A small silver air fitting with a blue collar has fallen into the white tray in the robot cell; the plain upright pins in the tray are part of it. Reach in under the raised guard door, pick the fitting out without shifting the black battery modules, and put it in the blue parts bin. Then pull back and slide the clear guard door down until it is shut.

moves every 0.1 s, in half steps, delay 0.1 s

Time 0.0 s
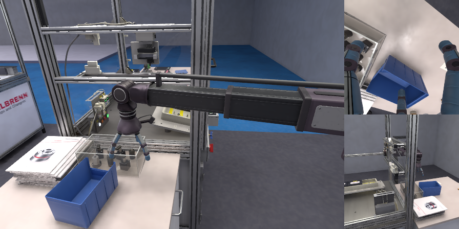C525 R457616425500600500487500401142t500418647i571541647m429541647e480555417

hold
R504500502503502506500t500506500i495497500m505497500
R512498503506502515500t500512500i490494500m510494500
R527496507509506529500i490494500m510494500
R539488510513510543500t500509499i491495499m509495499
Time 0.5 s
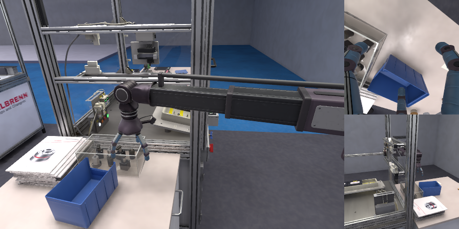C525 R457616425496600502486501401131t500427647i564537647m436537647e482555416

R558480516512514551500t500506500i491495500m509495500
R579472522510520553500t500505500i490495500m510495500
R600466529506524554500t500506500i490494500m510494500
R615462538500530552500t500507500i490494500m510494500
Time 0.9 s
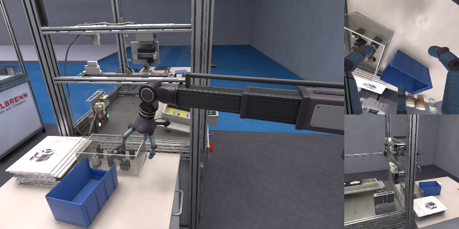C525 R466613428471595509478502402109t500435647i553531647m447531647e504555414

R625458541494532551500t500508500i490494500m510494500
R634456546489534547500t500508500i490494500m510494500
R638456547483534546500t500508500i490494500m510494500
R640456549479534543500t500508500i490494500m510494500
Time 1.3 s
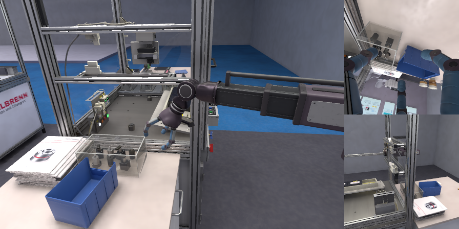C525 R485606435448584513462491408085t500444647i541524647m459524647e535555415

R638458551474536541500t500509500i489494500m511494500
R638458551470536538500t500509500i495497500m505497500
R634462552466536534500t500512500i495497500m505497500
R632464552463534532500t500512500
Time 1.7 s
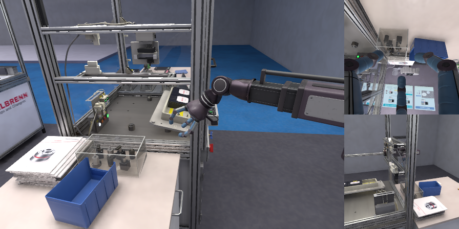C525 R506599443433573514450469419062t500455647i531518647m469518647e565555419

R628466552461534528500t500501499i497498499m503498499
R622470551461534526500t500506499i489494497m511494497
R616472550458534525500t500503500i499500500m501500500
R610476550456534523500t500505500i496498499m504498499
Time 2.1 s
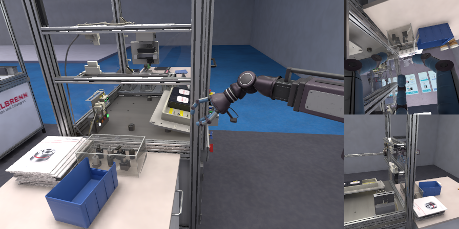C525 R527594451424564512443445439048t500463646i525514645m475514645e588555424

R604480549454534519500t500511498i491495497m509495497
R598484550454534517500t500502500i503502501m497502501
R590488548453534513500
R584494547453534511500
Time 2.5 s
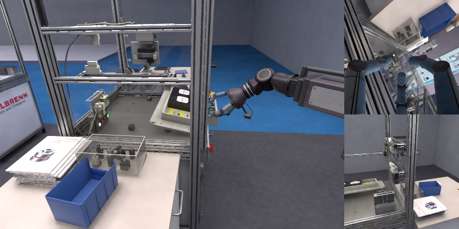C525 R543591459420558512442426466038t500470646i522513645m478513645e604555430

R576496550453536509500t500498501
R568498553453536507500
R561500562453536507500m499500500
R556500570454536507500
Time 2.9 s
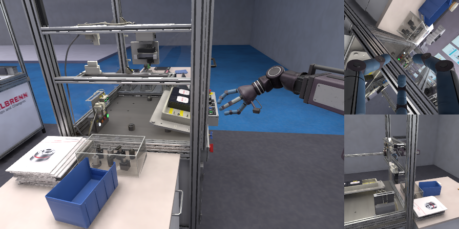C525 R555590466419557512442418498049t500467647i528516647m472517647e615555435

R551498581454536507500
R548498587455538509500
R543498596455538509500
R538498605455538509500
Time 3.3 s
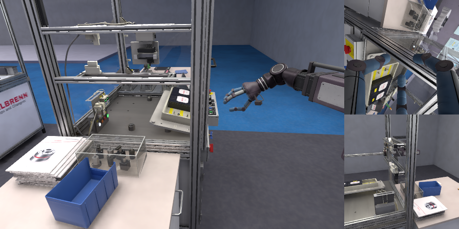C525 R563590479419557514449419530050t500467647i528517647m472516647e621555445

R533498615455538509500
R528496624455538511500
R524496630455538511500
R519496637455538513500
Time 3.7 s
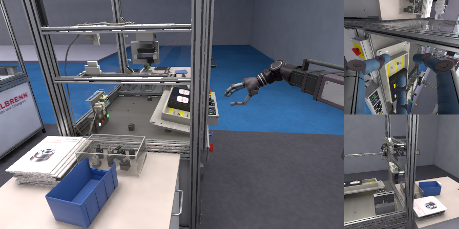C525 R568589497419556517462428558050t500467647i528517647m472516647e624555460

R516496645455538513500
R513496652457538513500
R509496658457538513500
R505494658459538515500
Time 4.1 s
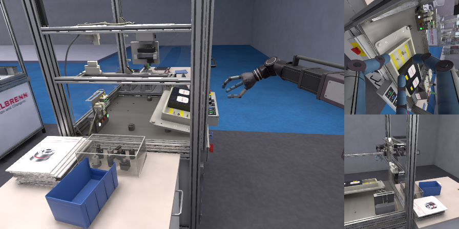C525 R571588520419555520481443580050t500467647i528517647m472516647e626555481

R502494651463534514500
R501494637467530512500
R501496615473526511500
R498496591479520508500
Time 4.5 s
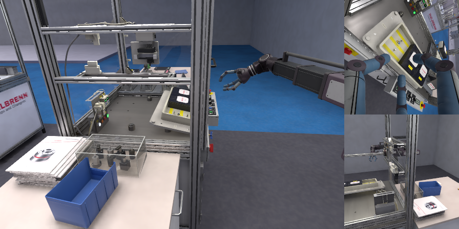C525 R572588544419554523500460592050t500467647i528517647m472516647e626555502

R499498563487514506500
R500498534492508503500
hold
R500500504
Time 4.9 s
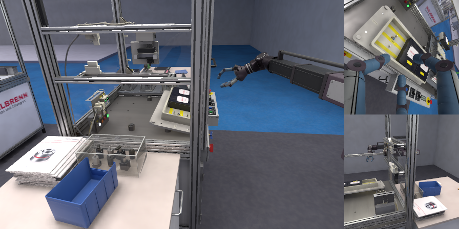C525 R572587554419553525509468594050t500467647i528517647m472516647e626555513

hold
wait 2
R498508500e500508500
R500520500e500520500
R500536500e500538500
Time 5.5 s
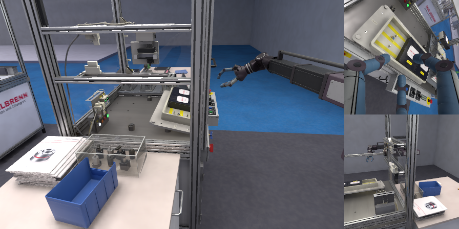C525 R572588554419553525509468594050t500467647i528517647m472516647e626555514

R500554500e498548500
R500568500e496556502
R500574500e494560503
R500570500e496562502
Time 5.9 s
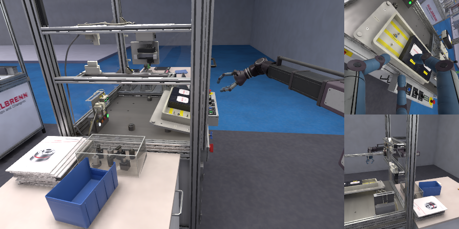C525 R572596554420554525509468594050t500467647i528517647m472516647e625561514

R500570500e498562500
R500568500e498562500
R500566500e498562500
R500568500e498562500
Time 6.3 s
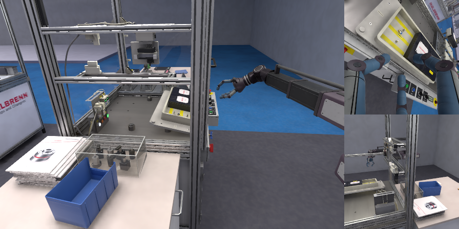C525 R572606554420555525508468595050t500467647i528517647m472516647e625571514

R500566500e498562500
R500568500e498562500
R500568500e498562500
R500562500e500562500
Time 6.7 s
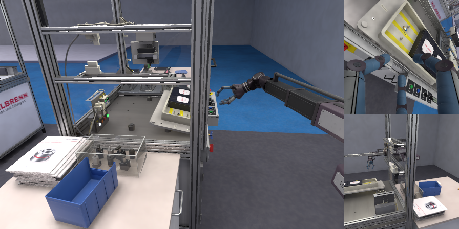C525 R572616554420554525508468595050t500467647i528517647m472516647e625581514

R500548500e504556498
R500532500e504538498
hold
hold
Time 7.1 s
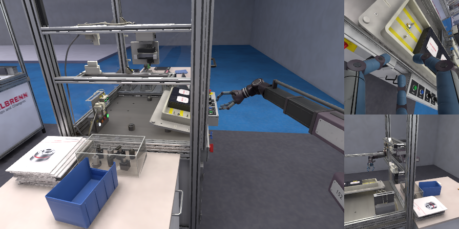C525 R572624554419553525509468594050t500467647i528517647m472516647e626590514

hold
hold
R472500505500498500500t500502499i498499499m502499499
R443502512502494498500t500505498i494496498m506497498
R404504521504492496500t500502500i499499500m501499500
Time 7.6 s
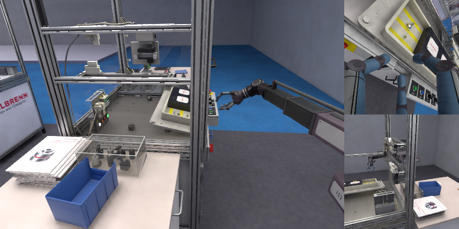C525 R570624554419553525509468594048t500468646i527516646m472516646e625591514

R378506527505488493500t500502499i497498499m503498499
R363506531505488493500t500498501i502501501m498501501
R357506532505486493500
R355508532505486493500t500499501
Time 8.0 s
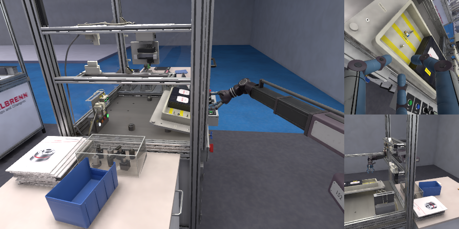C525 R551625558419555522502466594043t500470646i525515646m474515646e610591520

R355506532505486493500
R353506532506486495500
R357506532506486495500
R367506531506488495500
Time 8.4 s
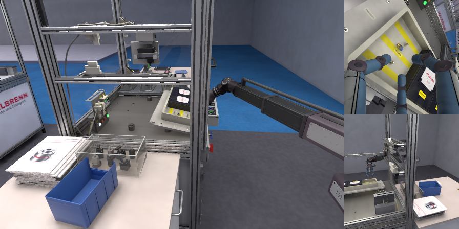C525 R529626564419557517493463593045t500469647i526515647m473515646e590591529

R382506527504490496500
R404504523504492496500
R425504516504492498500
R453502509
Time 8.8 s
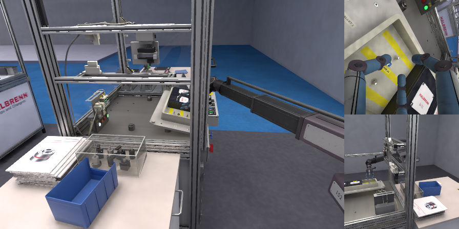C525 R510627568420559514487461591045t500469647i526515647m473515646e571591536

hold
R492500501500500500500
hold
hold
hold
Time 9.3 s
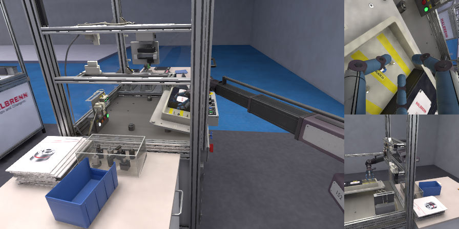C525 R506627569420559513486461591045t500469647i526515647m473515646e566591538

R500504500
R500516500e500518500
R500536500e500534502
R500554500e498550502
R500566500e496558502
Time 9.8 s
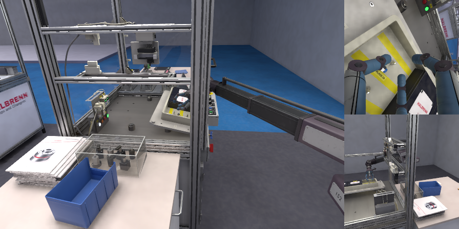C525 R506629569420559513486461591045t500469647i526515647m473515646e566593538

R500568500e496562502
R500560500e500560500
R500542500e502544500
hold
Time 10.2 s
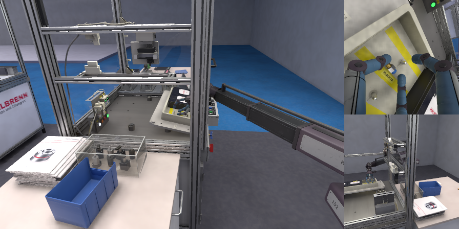C525 R506639569421559513485461591045t500469647i526515647m473515646e566603538

hold
hold
Rt500501500
Rt500506500i495497500m505497500
R498502502t500512500i490494500m510494500
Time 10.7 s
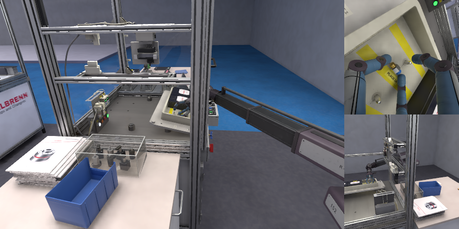C525 R506642569420559513486461591045t500470647i526515647m473515646e566606538

Rt500512500i490494500m510494500
R498502502500500498500t500505500
R500502500t500502498i497498498m504497497
Rt500503497i498499497m504495496
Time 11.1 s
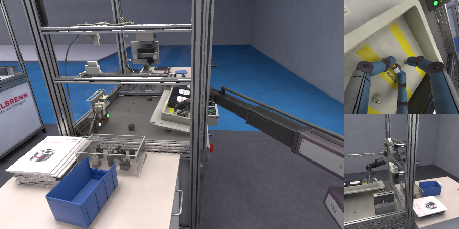C525 R506642569420559513486461591027t500479647i517510647m480513648e566606538

Rt500507498i496497498m507494497
Rm506494498
hold
hold
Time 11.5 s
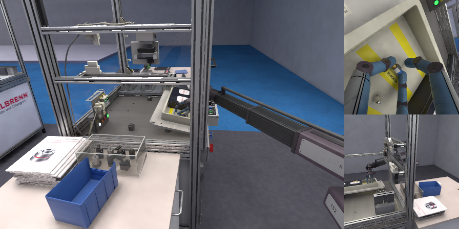C525 R506643569421559513485461591023t500479647i513507644m481513647e565606538

hold
Rm505492497
R500490500e500490502
R500474500e500474502
R500454500e500458500
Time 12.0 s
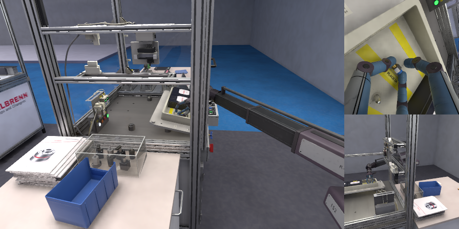C525 R506642569421559513485461591023t500479647i512507644m481513647e566606538

R500438500e502446500
R500430500e504440500
R500434500e502438500
R500446500e498444502
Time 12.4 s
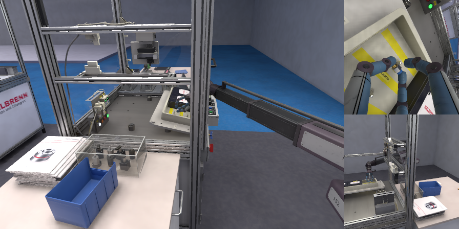C525 R506633569420559513486461591023t500479647i512507644m481513647e566598538

R500466500e496462502
hold
hold
hold
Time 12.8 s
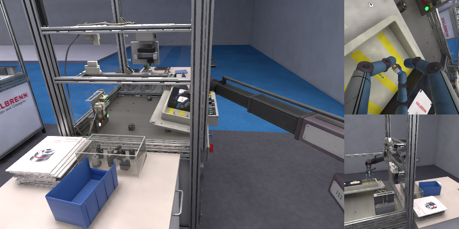C525 R506628569421560513485461591023t500479647i512507644m481513647e566591538

hold
R520498482500502500500
R544496463500504502500
R575494435500508504500t500506497m504492497
R596490417500510504500
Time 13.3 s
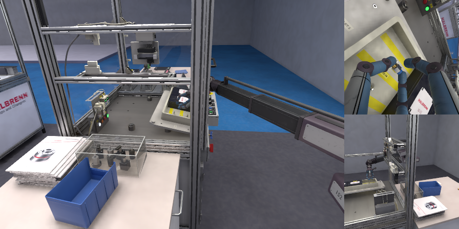C525 R510627566421559514487461591023t500479647i512507644m481513647e568591536

R604490404498510504500
R605490396499510506500
R605490392499512506500
R600492388499512506500
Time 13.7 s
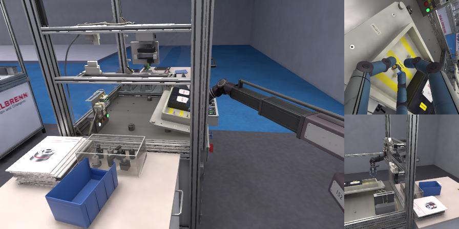C525 R526626551420557518493461592023t500480647i512507644m480512647e583591520

R596492383498512504500
R591492379498510504500
R587492376498510504500
R581492372500508504500
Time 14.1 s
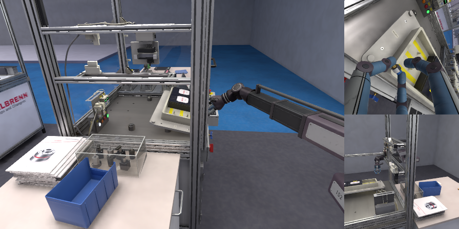C525 R541625533419555523500461592023t500480647i512507644m480512647e598591498

R574492369500508504500
R568492366498508504500
R561494362498506504500
R553494359498506504500
